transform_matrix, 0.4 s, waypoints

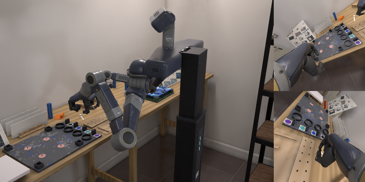R 541 -9 91, 1 0 -100, 41 91 1, 1, tips 18 34 106, 18 57 108, 7 43 65, -10 41 58, -21 40 52. L 322 381 273, 0 0 -100, -100 0 0, 15, tips 17 -26 107, 17 -68 108, 6 -44 74, -10 -40 66, -21 -39 60. Base. Camera -590 1463 934, 45 -82 -36, -88 -48 0
right matrix: -0.913 0.407 0.008 0.541 0.407 0.913 0.004 -0.009 -0.005 0.007 -1.000 0.091; gripper: 0.001; thumb: 0.018 0.034 0.106; index: 0.018 0.057 0.108; middle: 0.007 0.043 0.065; ring: -0.010 0.041 0.058; little: -0.021 0.040 0.052
left matrix: 0.003 -1.000 0.000 0.322 -1.000 -0.003 -0.004 0.381 0.004 0.000 -1.000 0.273; gripper: 0.015; thumb: 0.017 -0.026 0.107; index: 0.017 -0.068 0.108; middle: 0.006 -0.044 0.074; ring: -0.010 -0.040 0.066; little: -0.021 -0.039 0.060
base: 0.000 0.000 0.000

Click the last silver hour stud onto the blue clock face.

right matrix: -0.847 0.531 -0.002 0.533 0.531 0.847 -0.002 -0.126 0.001 -0.002 -1.000 0.097; gripper: 0.000; thumb: 0.018 0.039 0.104; index: 0.020 0.050 0.105; middle: 0.007 0.044 0.063; ring: -0.010 0.042 0.057
left matrix: 0.003 -1.000 0.000 0.322 -1.000 -0.003 -0.003 0.380 0.003 0.000 -1.000 0.274; middle: 0.006 -0.044 0.073
